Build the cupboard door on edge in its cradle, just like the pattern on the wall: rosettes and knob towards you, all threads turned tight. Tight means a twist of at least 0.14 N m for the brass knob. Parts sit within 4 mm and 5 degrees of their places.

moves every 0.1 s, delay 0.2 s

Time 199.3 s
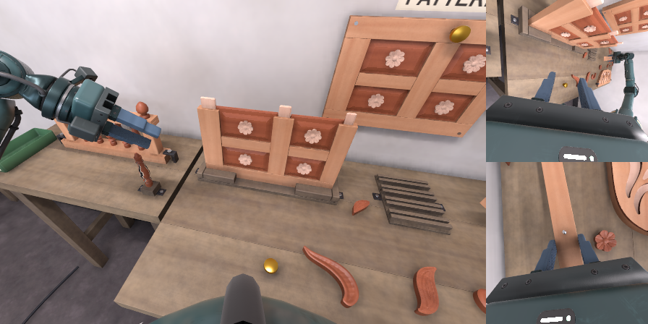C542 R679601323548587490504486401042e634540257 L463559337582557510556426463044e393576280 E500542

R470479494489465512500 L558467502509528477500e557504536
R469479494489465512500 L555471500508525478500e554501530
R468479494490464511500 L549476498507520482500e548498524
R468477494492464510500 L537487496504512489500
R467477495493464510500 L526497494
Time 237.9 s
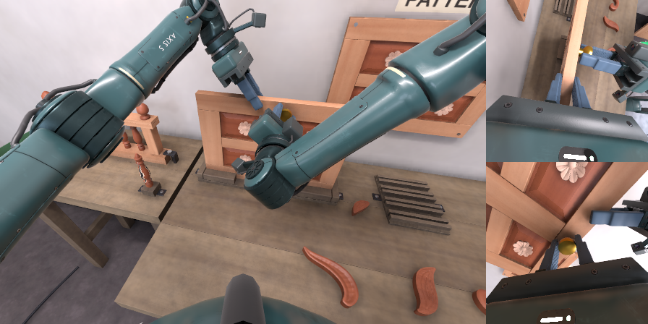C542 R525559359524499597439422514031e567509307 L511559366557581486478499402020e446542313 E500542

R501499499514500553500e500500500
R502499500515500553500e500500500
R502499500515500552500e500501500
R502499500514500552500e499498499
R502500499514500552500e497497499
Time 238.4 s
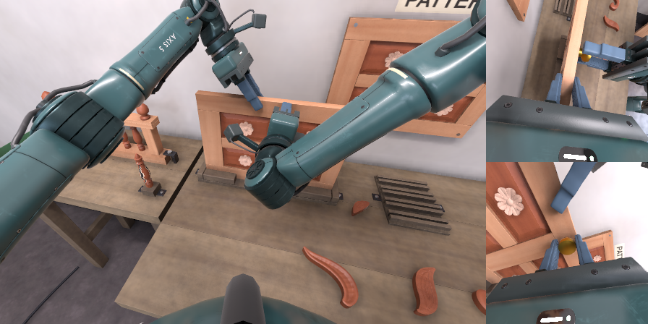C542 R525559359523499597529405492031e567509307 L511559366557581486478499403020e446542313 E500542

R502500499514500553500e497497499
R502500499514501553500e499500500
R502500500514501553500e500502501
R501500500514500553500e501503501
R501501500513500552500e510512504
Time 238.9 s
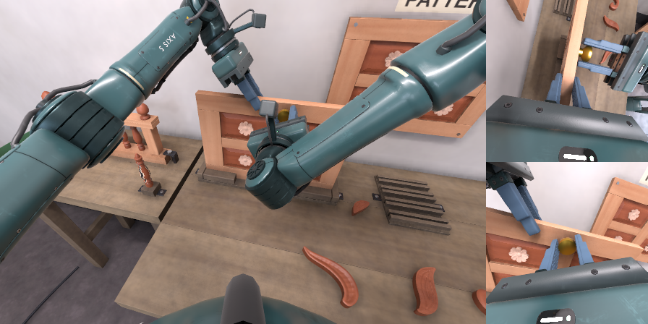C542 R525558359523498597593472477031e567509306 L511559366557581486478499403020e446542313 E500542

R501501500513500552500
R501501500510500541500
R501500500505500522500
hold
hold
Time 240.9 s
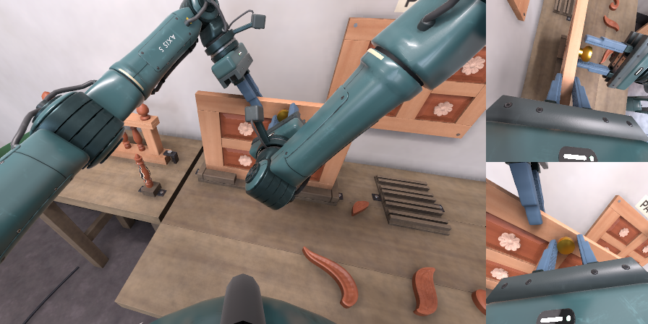C542 R525559359524498597555418485038e551497300 L511559366557581486478499403020e446542313 E500542

R500500500487501447500e493497496
R500501500486501447500e501501501
R500500500486501447500e500499500
R499500500486500448500e498499499
R499500500486500447500e499500499
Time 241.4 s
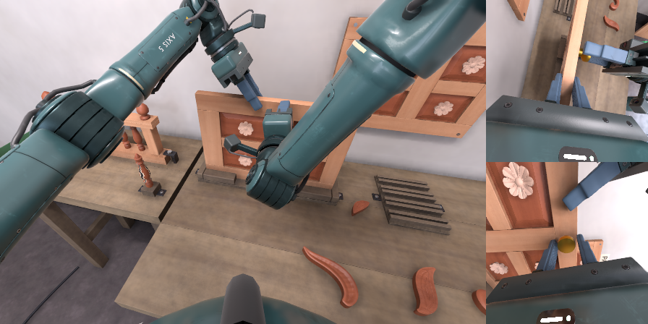C542 R526559359524498597465407507038e547494297 L511559366557581486478499403020e446542313 E500542

R500500500487501447500e501501500
R500500500487501447500e502501501
R500500501486501447500e502501501
R500500501486500447500e495497497
R500501500486500448500e492497496
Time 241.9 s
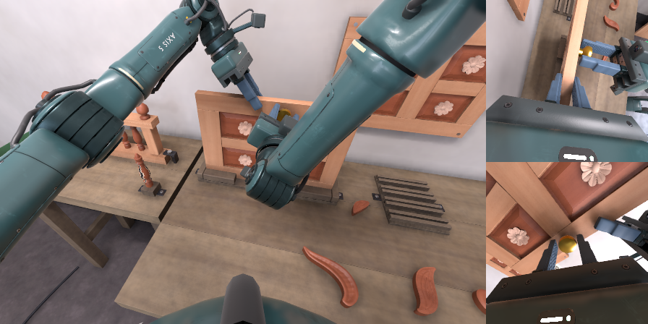C542 R525559359524498597405477523038e547494297 L511559366557581486478499403020e446542313 E500542

R499500500487500448500e494498497
R500500500487501447500e499500500
R500500500487501447500e500500500
R500500500486501447500e500500500
R500500500486501447500e500500500
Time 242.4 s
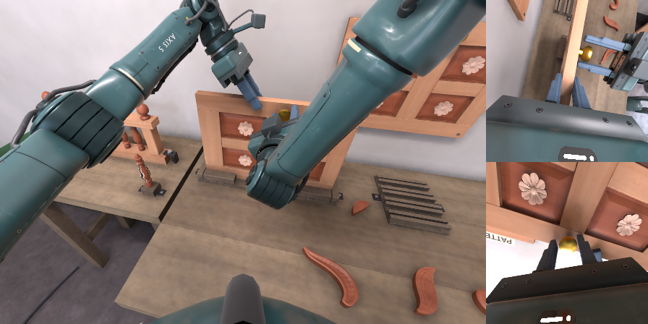C542 R525559359524498597429567519038e544493296 L511559366557581486478499403020e446542313 E500542

R500500501486500447500e501500500
R500501501487500447500e501501501
R500500501488500451462e501501501
R500500501492501468500
Re500500500
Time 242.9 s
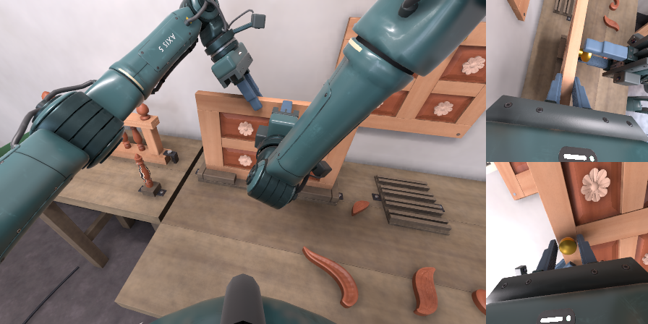C542 R525559359523498597513599499036e545493296 L511559366557581486478499403020e446542313 E500542

hold
R500500500501500503500
R500500500505500521500
R500500500510500541500
R500500501513499551500e533518517
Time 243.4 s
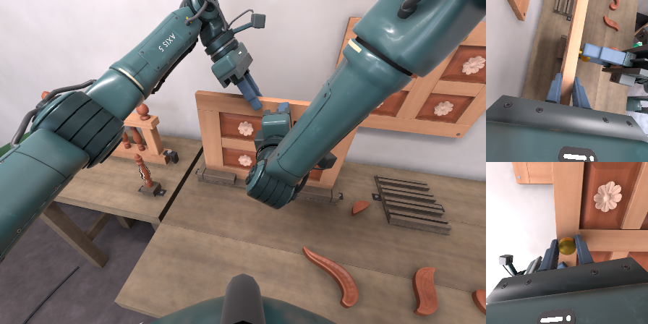C542 R525559359524498597513599499031e547494297 L511559366557581486478499403020e446542313 E500542

R500499501514499552500
R500499500514499553500
R500498500514500553500
R501498500514500553500e523521509
R501498500515500553500e513513505
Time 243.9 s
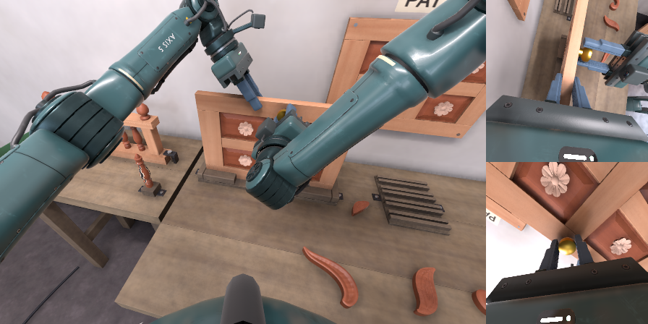C542 R525559359523499597428568518031e563505305 L511559366557581486478499403020e446542312 E500542

R501498500515500552500e504505502
R501498500514500552500e500501500
R501499500514500553500e500500500
R501499500514500553500e500500500
R501499500514500553500e500500500
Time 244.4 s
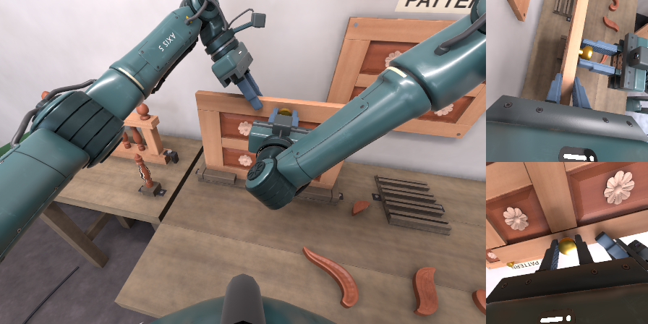C542 R525559359523498597405477522031e566508306 L511559366557581486478499402020e446542313 E500542

R501499500514500553500e501500500
R501499500514500553500e501500500
R501499500514500552500e501500500
R501499500514500553500e500499500
R502499500515500553500e500500500
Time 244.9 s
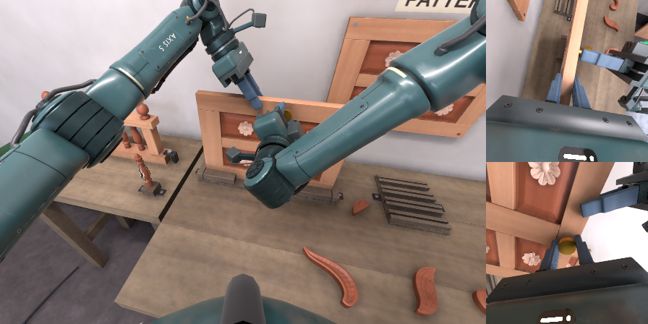C542 R525559359524499597466406507031e567509307 L511559366557581486478499402020e446542313 E500542

R502499500515500553500e500500500
R502499499515500552500e500500500
R502499500514500552500e500500500
R502500500514500553500e500500500
R501500500514500553500e497498499
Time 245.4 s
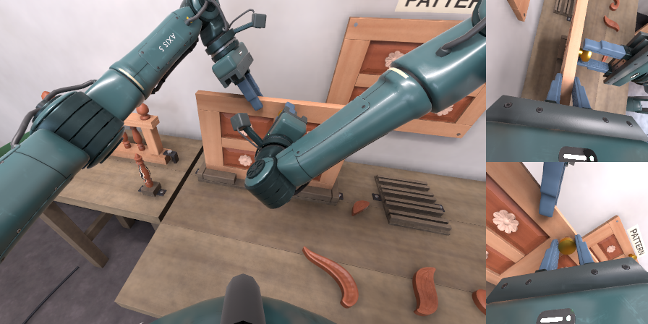C542 R525559359523499597557419485031e568509307 L511559366557581486478499402020e446542313 E500542

R501500500514501552500e496498500
R501500500514501552500e498501501
R502500500514500552500e507510503
R501500500514500552500
R501500500513500550500e520525506
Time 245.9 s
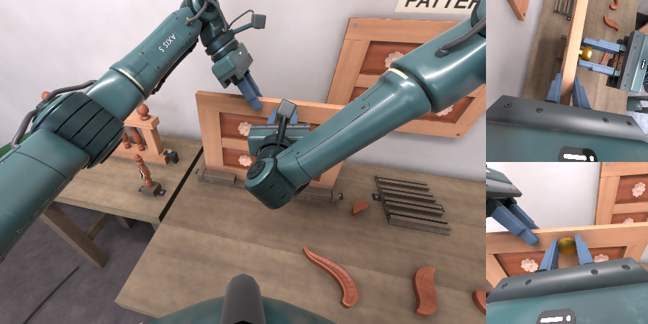C542 R525559359523498597597503477031e568510307 L511559366557581486478499403020e446542313 E500542

R501500500508500532500
R501500500503500513500
hold
hold
R500500500500500499510
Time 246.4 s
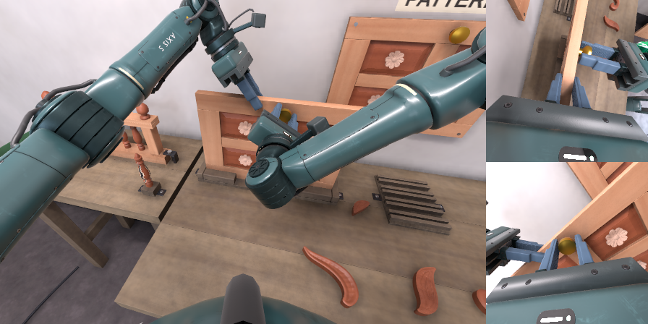C542 R525558359524498597584551481031e574517309 L511559366557581486478499402020e446542313 E500542

R500500500500500499507
hold
hold
R499501500498500495500
R499501500494500478500
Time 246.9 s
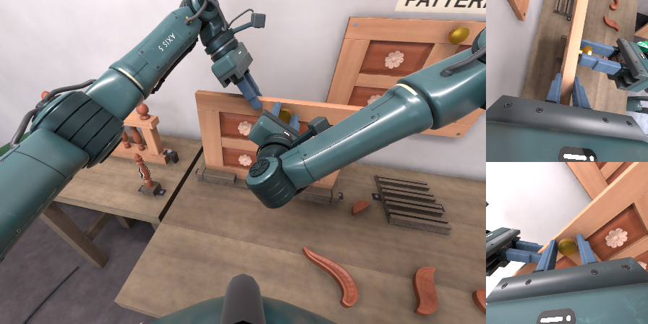C542 R526558359524498597584551481038e574517309 L511559366557581486478499403020e446542313 E500542

R499501500490500459500
R500500500487501448500e474470492
R500500500486501446500
R500500500486501446500e470471488
R500501500486501446500
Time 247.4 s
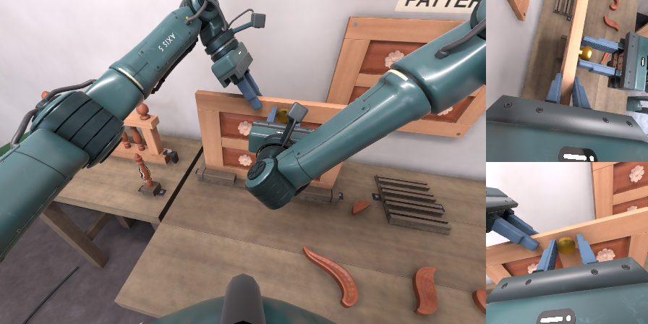C542 R525559359524498597596482476038e565507306 L511559366557581486478499403020e446542313 E500542

R500500500486501446500
R500500500486501447500e467478483
R500500500486501447500
R499500500486501446500e481490490
R500500500486501446500e496497498
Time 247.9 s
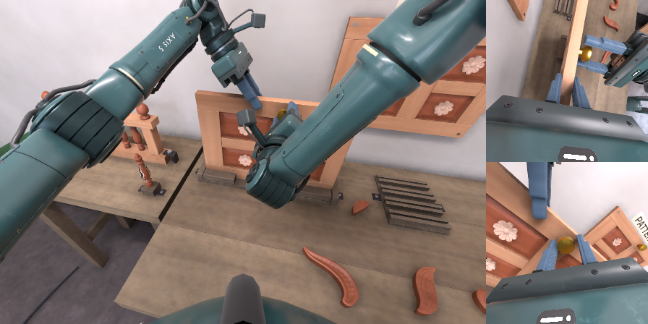C542 R525558359524498597537408489038e548495298 L511559366557581486478499403020e446542313 E500542

R500501500486501447500e503500502
R500500500486500446500e502500501
R499500500486500446500e499499499
R500500500486501446500e493496495
R500500500486501446500e493497496
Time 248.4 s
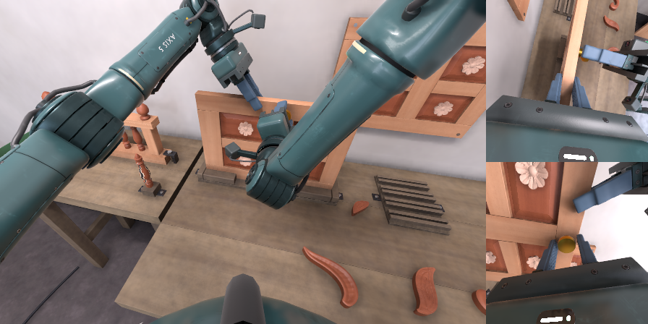C542 R525559359524498597445417511038e547494297 L511559366557581486478499403020e446542313 E500542

R500500500486501446500e497498498
R500500500486500446500e500500500
R500501500486500446500e500500500
R500500501486501446500e500500500
R500500501486501446500e500500500
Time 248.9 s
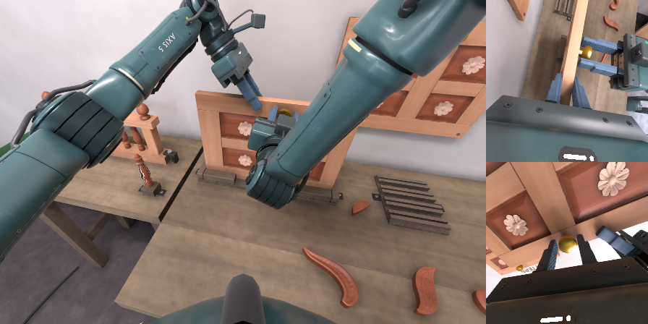C542 R525559359523498597403502523038e545493296 L511559366557581486478499403020e446542313 E500542

R499500500486501446500e501500500
R500500500486500446500e501500500
R500500501487500449462e501501501
R500500501492500467500
R500501501497501487500
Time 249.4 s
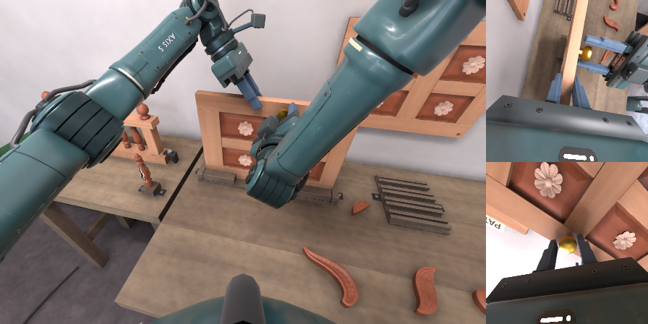C542 R525559359523498597448584514038e545493296 L511559366557581486478499403020e446542313 E500542

R501499500
R501499500501500503500
R501499500506500521500e517507508
R501499500511500540500
R501499501513500551500
